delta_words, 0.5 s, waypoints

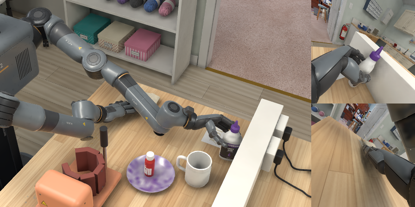R -86 1156 1180, 22 96 17, 75 -28 59, 28, tips 57 103 74, 33 143 97, 6 153 101, -22 146 95. L 300 1037 1003, 67 41 -61, -68 0 -74, 46, tips 17 -17 124, 27 -82 125, 6 -77 125, -15 -73 121. Camera 1982, 3 66 75, 100 -5 0

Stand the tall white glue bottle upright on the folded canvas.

R left 1 down 3 tipleft 1 close 3i500499501m500495506r500500500 L right 1 down 1 tipaway 0 close 21t502478495i499515499m500511498r500502500
